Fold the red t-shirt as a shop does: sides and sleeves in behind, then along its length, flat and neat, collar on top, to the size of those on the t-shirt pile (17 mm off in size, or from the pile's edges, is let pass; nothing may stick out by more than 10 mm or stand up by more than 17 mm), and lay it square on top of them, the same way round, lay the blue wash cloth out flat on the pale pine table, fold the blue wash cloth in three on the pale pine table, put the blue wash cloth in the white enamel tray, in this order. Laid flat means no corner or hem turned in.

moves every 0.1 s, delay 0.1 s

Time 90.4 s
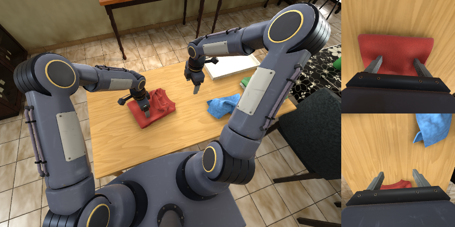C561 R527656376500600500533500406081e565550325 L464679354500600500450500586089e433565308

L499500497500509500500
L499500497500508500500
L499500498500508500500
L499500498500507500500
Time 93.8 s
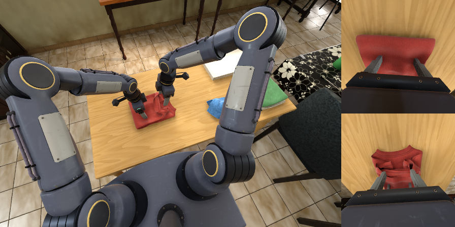C561 R489664361482598494533500406063e554557336 L464678353518598506467500594089e420566305

R488504495497500509496 L499499499504500489500
R489503496497500508500 L499499498504500489500
R490502496497500508497 L500499499504500490500
R492502496498500507500 L500499499503500491500
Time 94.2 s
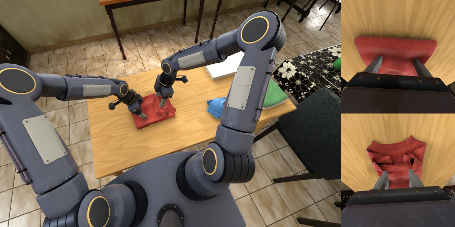C561 R485666360471595490533500406056e556560338 L463678353531595511466500594089e412568302

R492502497499500506500 L500499499502500493500
R489503495499500504500 L500500499502500496500
R486504494499500502500 L500500499
R484505493
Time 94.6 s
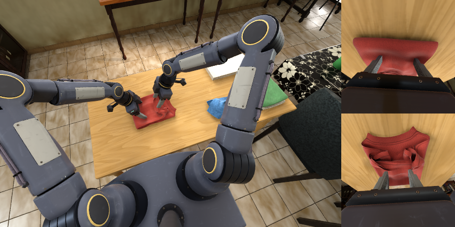C561 R480667358464593488533500406056e557564340 L463678353538591514466500594089e404571300

R483506493500500501500
R483507493500500502500
R487508495500500502500
R492509496
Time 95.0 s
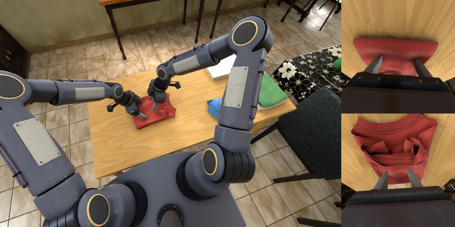C561 R474670356463592487533500406056e554566342 L463678353538591514466500594089e404571300

R496509498500500501500
R498509498
R499509499
R499508499
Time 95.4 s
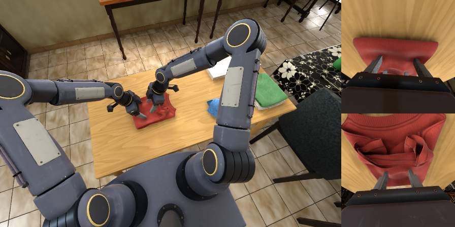C561 R473674355462591487533500406056e551569344 L463678353538591514466500594089e404571300

R500507499
hold
R500500500500500500500
hold
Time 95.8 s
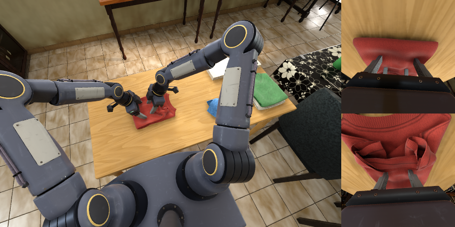C561 R472677355462591487533500406056e551570345 L463678353538591514466500594089e404571300

R500500499
R501500499500500500503
R502500500500500498500
R504500501501500496504
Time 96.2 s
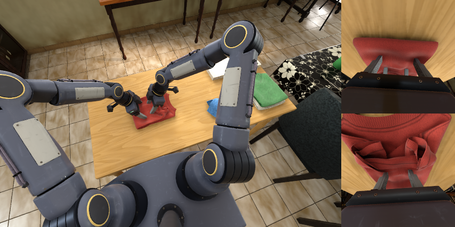C561 R473677355462591487533500406056e551570345 L463678353538591514466500594089e404571300

R506500501502500495500
R508500501503500494505
R508500502502500494500
R507500502502500494500
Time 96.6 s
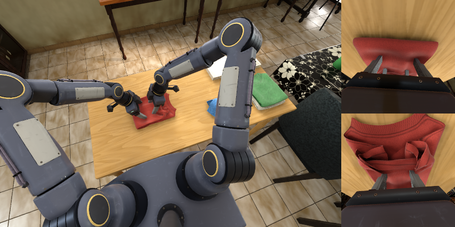C561 R475677356469594489533500406063e548568344 L463678353538591514466500594089e404571300

R507500502502500494500 L500500499
R508500501503500494505
R508500502503500493500
R508500502502500493500
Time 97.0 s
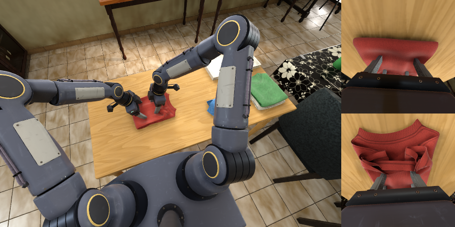C561 R478677357477597492533501406068e544565343 L463678353538591514466500594089e404571300

R507500502502500494500
R508500502502500494505
R508500502503500494500
R509500502503500494500
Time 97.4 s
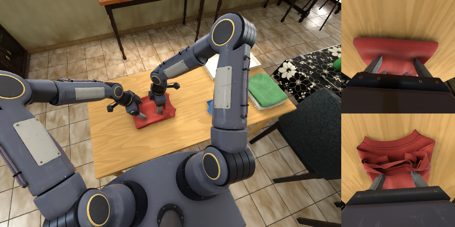C561 R481677359486599495533500406073e540563341 L463678353538591514466500594089e404571300

R509500502502500493503
R509499502502500493505
R508500502502500494500
R509500502502500494500
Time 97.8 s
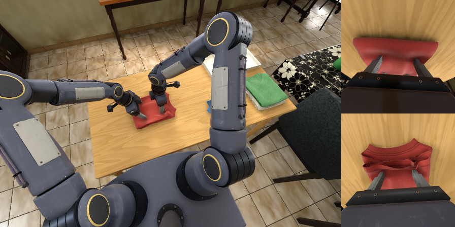C561 R485678360496600499533500406078e536560339 L463678353538591514466500594089e405571300

R507500502502500495500
hold
hold
hold
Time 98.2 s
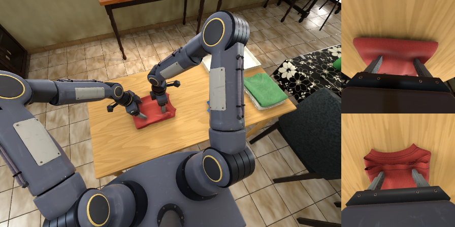C561 R487678361500600500533500406078e534560339 L463678353538591514466500594089e404571300

hold
hold
R500500499
hold
R501500499
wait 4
R502500500500500500506
R503500500500500500513
R504500501
R504500501500500500518
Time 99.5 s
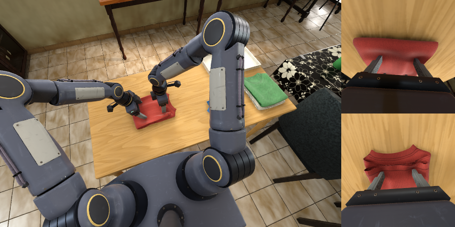C561 R488678361500600500533500406078e534560339 L463678353538591514466500594089e404571300

R505501501
R504500500500500500506
R505500500
R504500501500500500506
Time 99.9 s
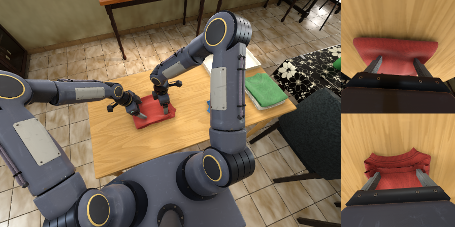C561 R490678362500600500533500406102e536560339 L463678353538591514466500594089e404571300

R505501501
R504501501
R505500501
R505500501
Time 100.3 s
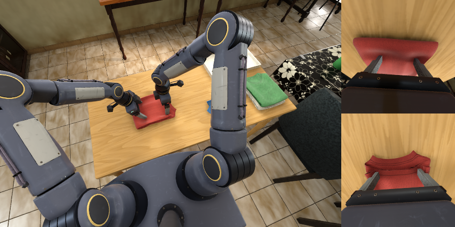C561 R491679362500600500533500406108e537560339 L463678353538591514466500594089e404571300

R505501501
R504501501
R504500501
R504499500
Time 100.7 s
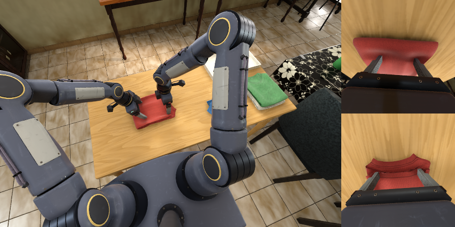C561 R493679363500600500533500406108e538560339 L463678353538591514466500594089e404571300

R504495500
R503490500
R502486500
R502484500500500500497
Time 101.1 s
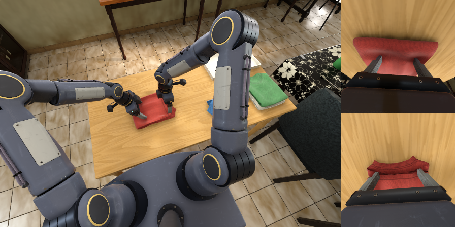C561 R494677363500600500533500406108e540559338 L463678353538591514466500594089e404571300

R503484500
R503484500500500500495
R503485500
R503485500500500500497
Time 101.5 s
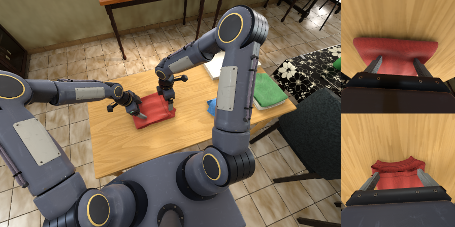C561 R495671364500600500533500406103e542556336 L463678353538591514466500594089e404571300

R504485500
R504485500
R503490500
hold
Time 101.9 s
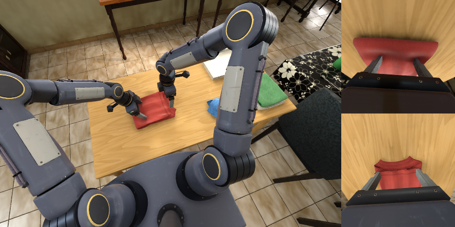C561 R497665364500600500533500406100e545553333 L463678353538591514466500594089e404571300

hold
hold
R503499499501500500497 L500500499499500502500
R507498499501500500495 L500500499498501505500
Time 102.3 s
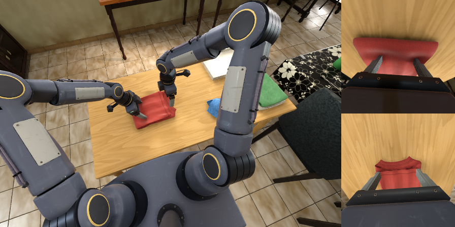C561 R497664364500600500533500406100e546552332 L463678353538591514466500594089e404571300

R511497500 L501500499498501506500
R512496500 L500501499498501507500
R512496500500500500494 L500501499498501508500
R512497500500500500493 L500501500498501508500
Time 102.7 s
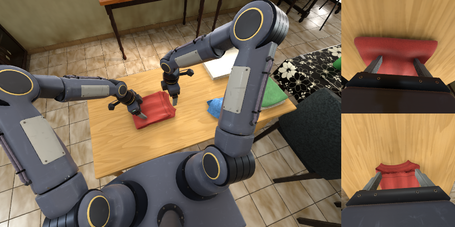C561 R501663364500600501533501406092e548551331 L463678353530595510468500595089e410569302

R513497500 L501500500497501509500
R514496500500500500496 L500500499497500509500
R515496499 L500500499497501510500
R514496499500500500496 L501501499497501510500
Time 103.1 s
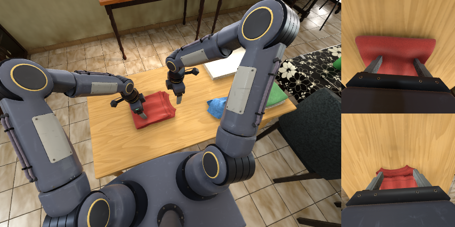C561 R507662365500600500533500406084e552550329 L463678353518598506468500595089e418566304

R514496500 L501501500497501510500
R515496499500500500495 L501500500497502510500
R515497498 L502500500498507507500
R514496498500500499496 L503500500500511503500
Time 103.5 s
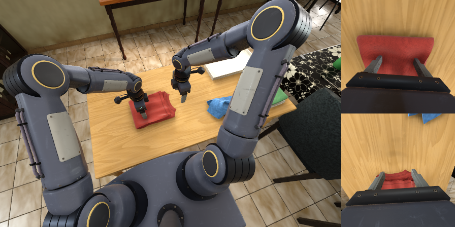C561 R513660365500600500533500406075e556548326 L464679353504600501471500596089e427565307

R513497499 L503500500501513501500
R512497498500500500495 L503500500500513501500
R511497497 L504500500500513501500
R508497496500500500494 L504500501500513500500
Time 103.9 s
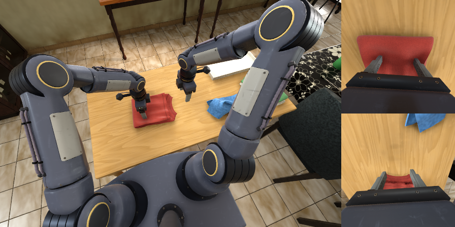C561 R519659364500600500533500406066e559547323 L465679354502600500491500600089e429566308

R507498496 L504500500500514500500
R505499495 L504500500500514500500
R504499494 L504500501501514501500
R502499493500500500497 L504500501501514501500
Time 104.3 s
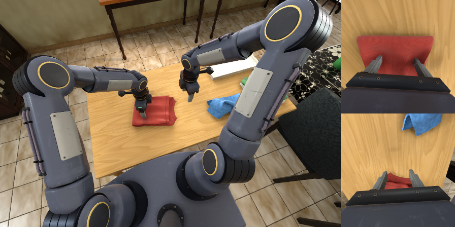C561 R521659363500600500533500406060e560546322 L467679354502600500509500600089e428568309

R501499494 L505500501500514501500
R501499494 L505500501500514500500
R502499493 L505500501500514500500
R502499493500500500496 L505500501501514501500
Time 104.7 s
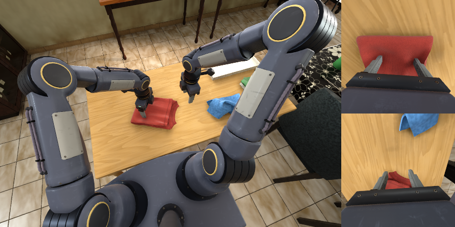C561 R522659361500600500533500406057e561545321 L469679355501600500529500596089e429569310

R502500493 L505500501501514501500
R502500493 L505500501500514500500
R502500493 L505500501500514500500
R501499494500500500497 L506500501500514500500
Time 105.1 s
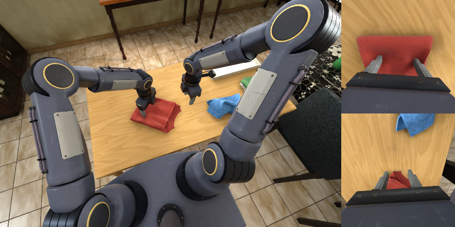C561 R523659358500600500533500406053e562544319 L471679356500600500547500588089e429571311

R501499494 L506500501500513500500
R502500493 L506500502500513500500
R502500493 L506500502501513500500
R502500493500500500497 L506500501501513500500
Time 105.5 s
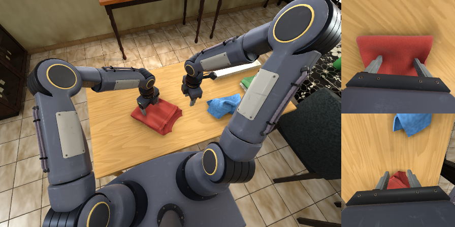C561 R524659356500600500533500406050e562543318 L474679357500600500563501578089e430573312

R501500494 L506500501500512500500
R501501494 L506500501500512499500
R501501494 L506500501500512499500
R502500494500500500497 L505500501500511500500
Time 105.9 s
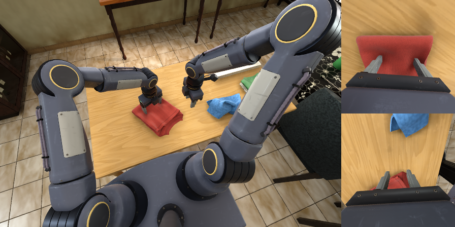C561 R524660354500600500533500406047e562543317 L476679358500600500576500565089e430574313

R502500494 L505500501500511500500
R501501494 L506500501501511500500
R501501494 L505500502501510500500
R501501495 L506500501500510500500
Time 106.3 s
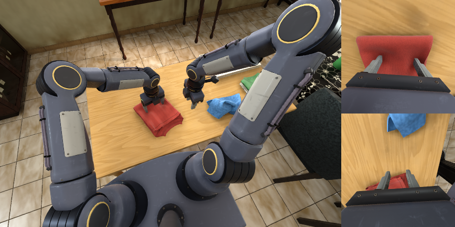C561 R525660352500600500533500406044e563542316 L479679358500600500585500552089e431576314

R501501495 L505500501500509499500
R501501495500500499497 L505500501500508499500
R501500495 L504500501500508500500
R501500496 L504500501500508500500
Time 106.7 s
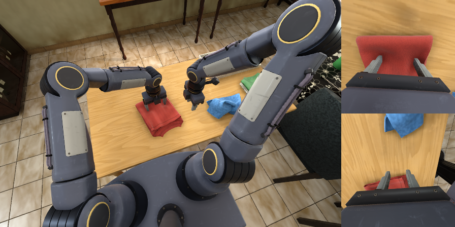C561 R526661350500600500533500406044e563542316 L481679359500600500591500541089e432578315

R501501496501500500497 L504500500501507500500
R500501496 L503500500501506500500
L502500500
hold
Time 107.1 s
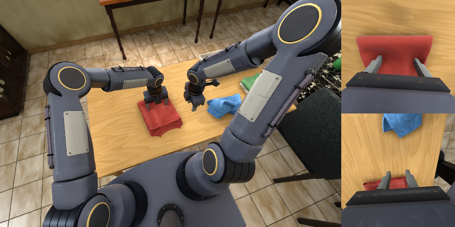C561 R526661349500600501533500406041e562542315 L482679360499600500595500532089e433578315

hold
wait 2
L500500499500502499500
L500500499500504499500
L499500499500505500500
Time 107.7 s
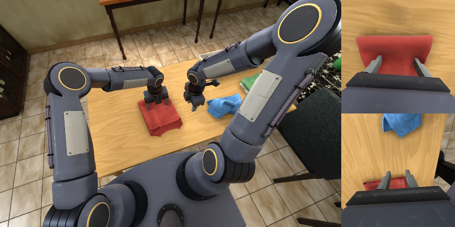C561 R526661349500600501533500406041e562542315 L482679360500600500595500530089e433579315

L499500499500505500500
L500500499500504500500
L499499499500504500500
L499496499
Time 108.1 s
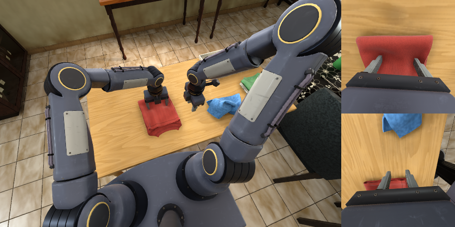C561 R526661349500600500533500406041e562542315 L482679360500600500597500524088e432579316

L499493499
L500491499
L500490499e496498498
L500490499
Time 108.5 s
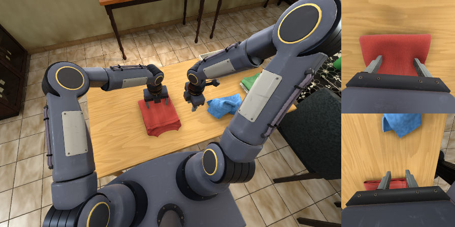C561 R526661349500600500533500406041e562542315 L482676360500600500597500523089e432578315

L499490499500498500497
L499490498500493500500
L498491496501488500500
L497492494501485500500
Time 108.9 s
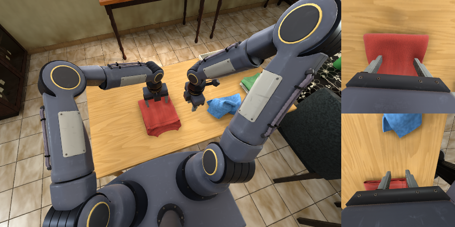C561 R526661349500600500533500406041e562542315 L482672360500600500596500529086e431576314

L496492491500484500492
L494491488500483500500
L493492486500483500496
R498500498 L492492484500482500500
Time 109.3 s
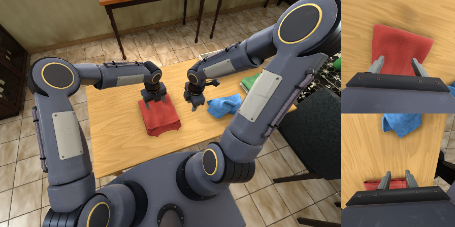C561 R526661349500600500533500406041e562542315 L480669355500600500585500553074e430570310

R496501497 L492492482500481500495
R494502496 L492493481500481500500
R493502496 L492494481500481500495
R492503496 L492495481500481500500
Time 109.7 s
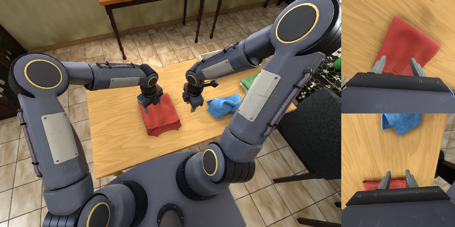C561 R525662348500600500533500406041e562542316 L477666349500600500570500572064e429564307

R491503496 L493495482500481500496
R491503495 L494497483500481500500
R490503495 L496498485500481499497
R490504495 L497499487500482500500
